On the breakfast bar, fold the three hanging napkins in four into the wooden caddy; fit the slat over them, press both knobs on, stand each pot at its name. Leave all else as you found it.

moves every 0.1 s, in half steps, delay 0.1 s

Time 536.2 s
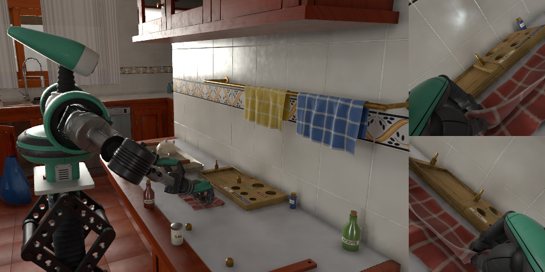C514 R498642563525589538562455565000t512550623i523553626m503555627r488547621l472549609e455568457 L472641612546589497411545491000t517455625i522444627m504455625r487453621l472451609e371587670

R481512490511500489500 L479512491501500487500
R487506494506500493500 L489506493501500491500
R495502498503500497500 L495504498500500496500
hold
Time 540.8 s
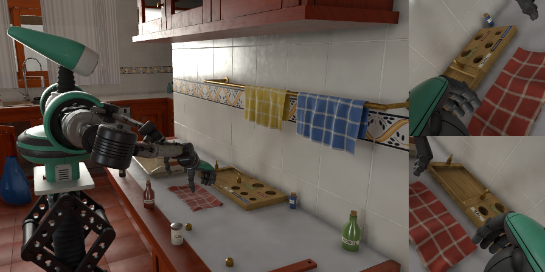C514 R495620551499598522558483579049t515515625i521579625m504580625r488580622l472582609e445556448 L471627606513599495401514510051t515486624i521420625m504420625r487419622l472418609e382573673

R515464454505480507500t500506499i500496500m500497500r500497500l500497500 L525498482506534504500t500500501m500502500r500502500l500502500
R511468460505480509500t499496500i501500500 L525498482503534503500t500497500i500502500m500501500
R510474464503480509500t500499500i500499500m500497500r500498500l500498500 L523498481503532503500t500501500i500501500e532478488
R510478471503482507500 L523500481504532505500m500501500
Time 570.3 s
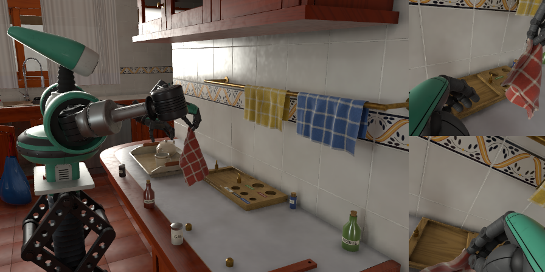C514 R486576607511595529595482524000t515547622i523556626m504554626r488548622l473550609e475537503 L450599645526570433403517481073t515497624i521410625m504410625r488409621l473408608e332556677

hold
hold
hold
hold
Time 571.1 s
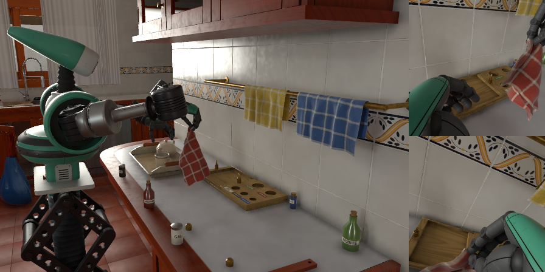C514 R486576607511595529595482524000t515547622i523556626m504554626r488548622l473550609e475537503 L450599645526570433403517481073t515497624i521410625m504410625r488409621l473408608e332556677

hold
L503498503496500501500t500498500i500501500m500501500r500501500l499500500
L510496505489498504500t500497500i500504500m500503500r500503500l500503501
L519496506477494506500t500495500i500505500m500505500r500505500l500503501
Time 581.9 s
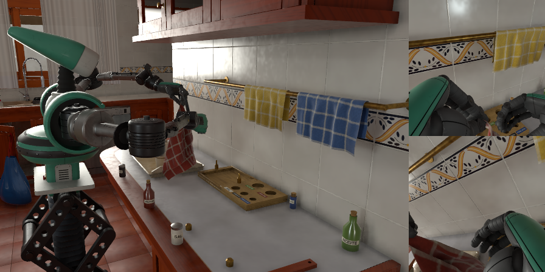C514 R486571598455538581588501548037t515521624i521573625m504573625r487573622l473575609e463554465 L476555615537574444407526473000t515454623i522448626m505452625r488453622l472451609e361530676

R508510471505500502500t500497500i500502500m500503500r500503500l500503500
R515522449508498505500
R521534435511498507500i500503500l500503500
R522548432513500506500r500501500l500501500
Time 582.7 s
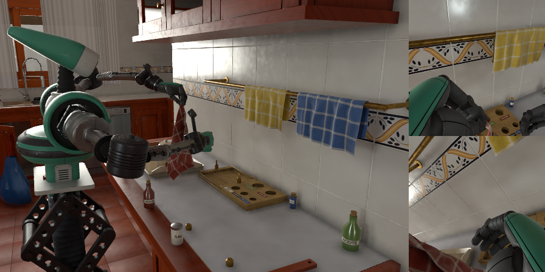C514 R491585580452524584587501549043t515518624i521577625m504576625r487577622l473579609e452565454 L476555615537574444407526473000t515454623i522448626m505452625r488453622l472451609e361530676

R500574472508496504500
R499568479506498504500
R496560484503498503500e480552503
R497540491e485540506
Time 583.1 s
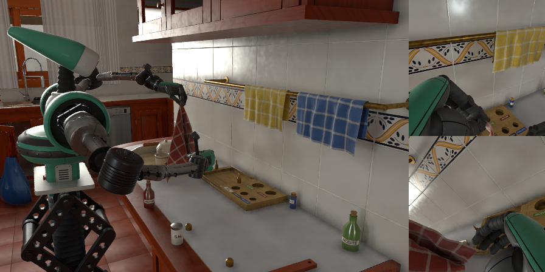C514 R492600573450519584586501551046t515516624i521577625m504578625r487578622l473580609e448574453 L476555615537574444407526473000t515454623i522448626m505452625r488453622l472451609e361530676

R497522497e491522503
Re498506501
R500502500
hold
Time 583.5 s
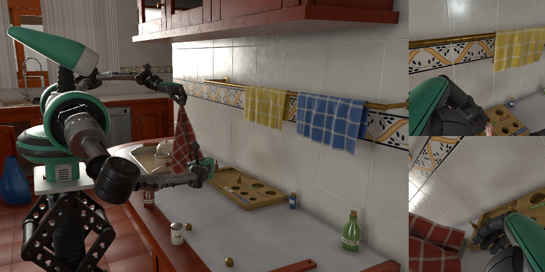C514 R492605572449518584586501551046t515516624i521577625m504578625r487578622l473580609e446579453 L476554615537574444407526473000t515454623i522448626m505452625r488453622l472451609e361530676

hold
hold
hold
hold
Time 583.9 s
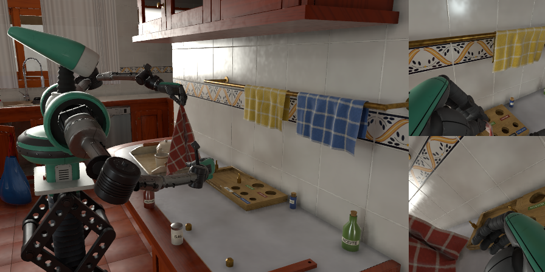C514 R492605572449518584586501551046t515516624i521577625m504578625r487578622l473580609e446579453 L476555615537574444407526473000t515454623i522448626m505452625r488453622l472451609e361531676

hold
hold
hold
hold
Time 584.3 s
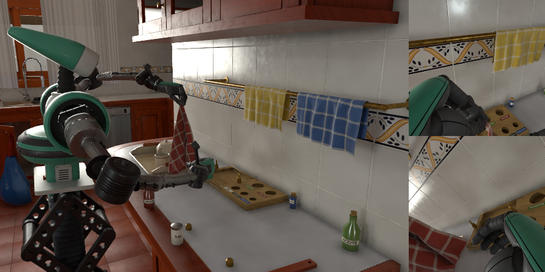C514 R492605572449518584586501551046t515516624i521577625m504578625r487578622l473580609e446579453 L476555615537574444407526473000t515454623i522448626m505452625r488453622l472451609e361531676

hold
hold
hold
hold
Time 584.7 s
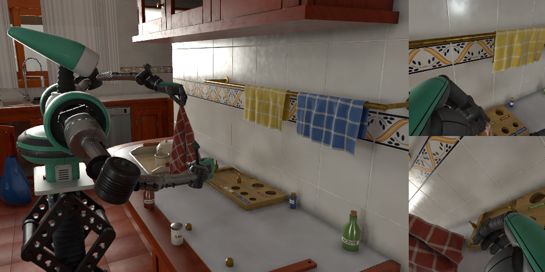C514 R492605572449518584586501551046t515516624i521577625m504578625r487578622l473580609e446579453 L476555615537574444407526473000t515454623i522448626m505452625r488453622l472451609e361531676

hold
hold
hold
hold
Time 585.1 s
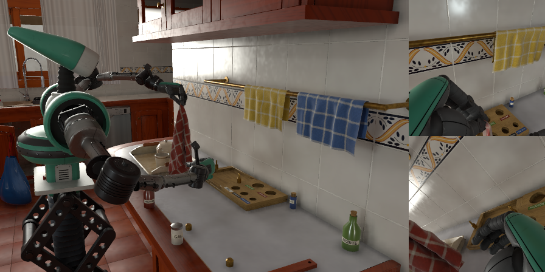C514 R492605572449518584586501551046t515516624i521577625m504578625r487578622l473580609e446579453 L476555615537574444407526473000t515454623i522448626m505452625r488453622l472451609e361531676

hold
hold
hold
hold
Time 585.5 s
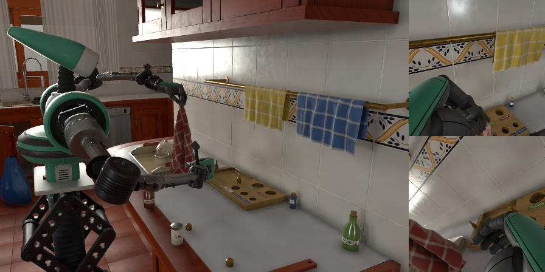C514 R492605572449518584586501551046t515516624i521577625m504578625r487578622l473580609e446579453 L476555615537574444407526473000t515454623i522448626m505452625r488453622l472451609e361531676

hold
hold
hold
hold
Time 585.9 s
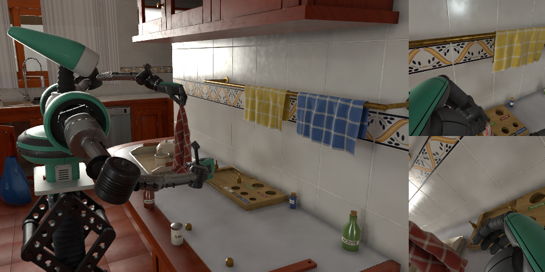C514 R492605572449518584586501551046t515516624i521577625m504578625r487578622l473580609e446579453 L476555615537574444407526473000t515454623i522448626m505452625r488453622l472451609e361531676

hold
hold
hold
hold
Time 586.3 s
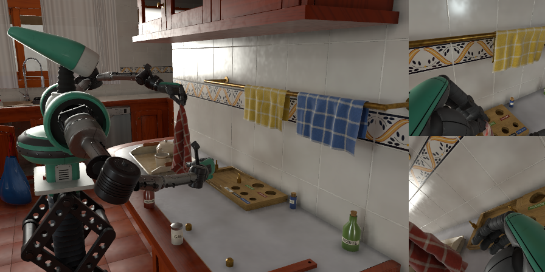C514 R492605572449518584586501551046t515516624i521577625m504578625r487578622l473580609e446579453 L476555615537574444407526473000t515454623i522448626m505452625r488453622l472451609e361531676

hold
hold
hold
hold
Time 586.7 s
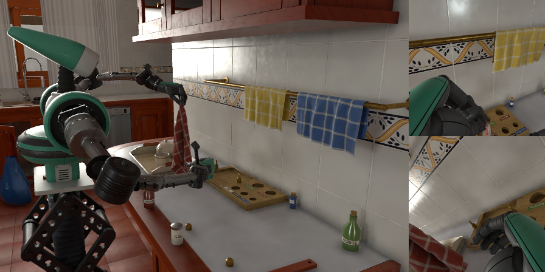C514 R492605572449518584586501551046t515516624i521577625m504578625r487578622l473580609e446579453 L476555615537574444407526473000t515454623i522448626m505452625r488453622l472451609e361531676

hold
hold
hold
hold
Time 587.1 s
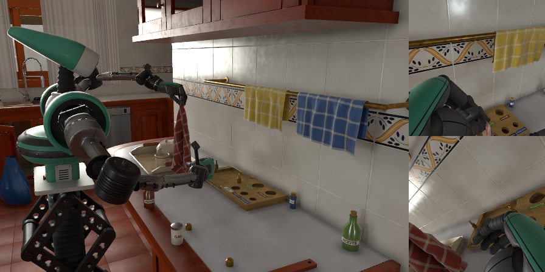C514 R492605572449518584586501551046t515516624i521577625m504578625r487578622l473580609e446579453 L476555615537574444407526473000t515454623i522448626m505452625r488453622l472451609e361531676

hold
hold
hold
hold
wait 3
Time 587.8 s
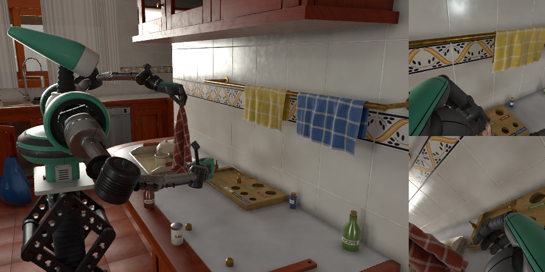C514 R492605572449518584586501551046t515516624i521577625m504578625r487578622l473580609e446579453 L476555615537574444407526473000t515454623i522448626m505452625r488453622l472451609e361531676

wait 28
L500500500502502499500
L500500500506504500500
L499500498509506501500
L497498497513508500500
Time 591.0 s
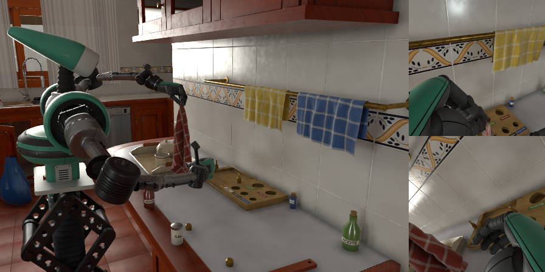C514 R492605572449518584586501551046t515516624i521577625m504578625r487578622l473580609e446579453 L476555615536575445407526475000t515454623i522448626m505452625r488453622l472451609e361530676

L497498497515510499500
L497498497517512500500
L497500497517514500500
L499500496517514500500
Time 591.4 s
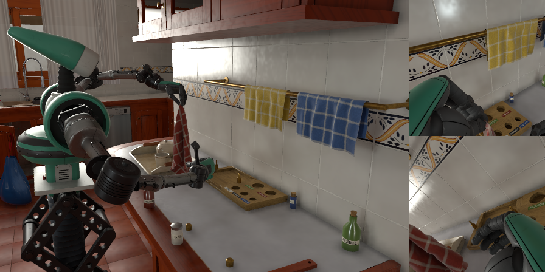C514 R492605572449518584586501551046t515516624i521577625m504578625r487578622l473580609e446579453 L475555615532581451405528484000t515454623i522448626m505452625r488453622l472451609e362530676

L499500496517514500500
L496500495517514500500
L496500495517514500500
L497502497519512499500e507488495
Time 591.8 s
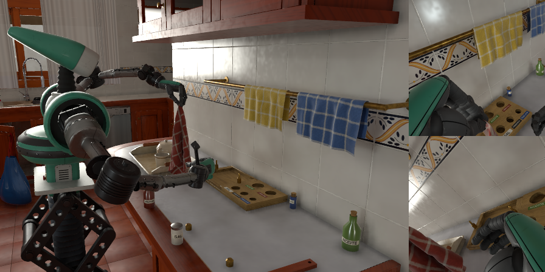C514 R492605572449518584586501551046t515516624i521577625m504578625r487578622l473580609e446579453 L475555614528586458405530498000t515454623i522448626m505452625r488453622l472451609e364529676

L497500497519512499500
L496500495517514500500
L496500495517514500500
L497500497517514500500
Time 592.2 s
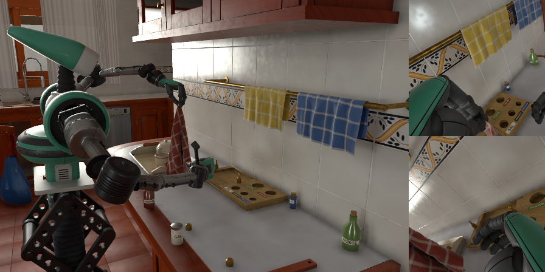C514 R492605572449518584586501551046t515516624i521577625m504578625r487578622l473580609e446579454 L474556614524591467405529510000t515454623i522448626m505452625r488453622l472451609e366527675

L497500497519512499500
L496502495519512499500
L496500495519514499500
L496500495517514500500
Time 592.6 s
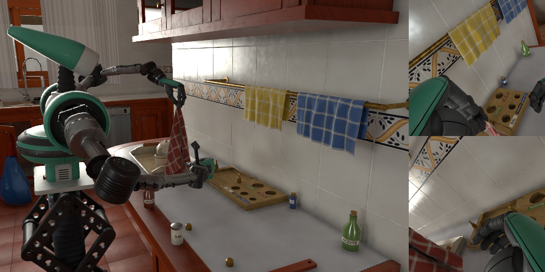C514 R492605572449518584586501551046t515516624i521577625m504578625r487578622l473580609e446579454 L473556613522595477407527523000t515454623i522448626m505452625r488453622l472451609e368526674

L496502495518514502500
L498502494518514502500t505466479
L497500497517512500500
L497500497517512500500
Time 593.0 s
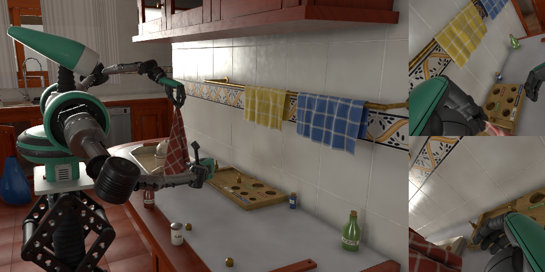C514 R492605572449518584586501551046t515516624i521577625m504578625r487578622l473580609e446579454 L472556613520597488409523535000t515453623i522448626m505452625r488453622l472451609e370525673

L496500495516512498500
L497500497513510500500
L497500497509508501500e502490495
L499500498506504500500
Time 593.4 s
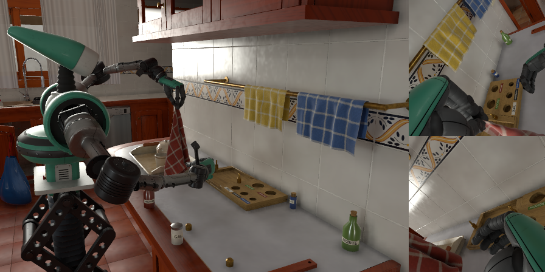C514 R492605572449518584586501551046t515516624i521577625m504578625r487578622l473580609e446579454 L472557613519598497413519545000t515453623i522448626m505452625r488453622l472451609e372524672

L499500498504502500500
L500500500502502499500
hold
hold
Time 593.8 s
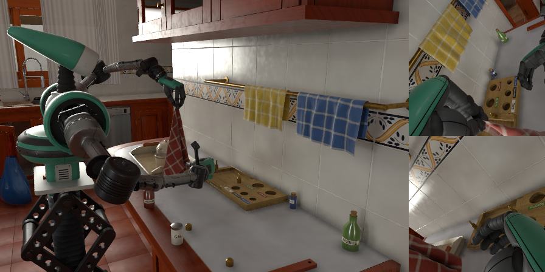C514 R492605572449518584586501551046t515516624i521577625m504578625r487578622l473580609e446579454 L471557612519598500414517548000t515453623i522448626m505452625r488453622l472451609e372522671

hold
hold
hold
hold
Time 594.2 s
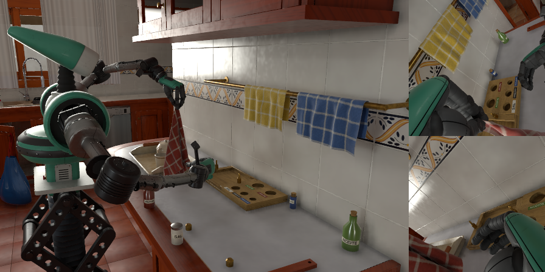C514 R492605572449518584586501551046t515516624i521577625m504578625r487578622l473580609e446579454 L472557612519598500414517548000t515453623i522448626m505452625r488453622l472451609e372523671

hold
hold
hold
hold
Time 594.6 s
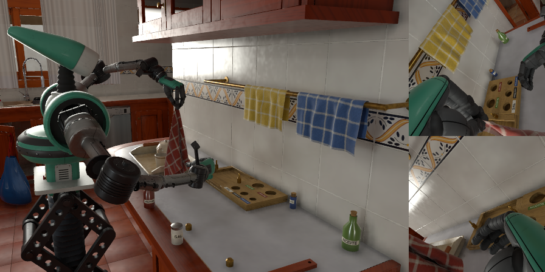C514 R492605572449518584586501551046t515516624i521577625m504578625r487578622l473580609e446579454 L472557612519598500414517548000t515453623i522448626m505452625r488453622l472451609e372523671

hold
hold
hold
hold
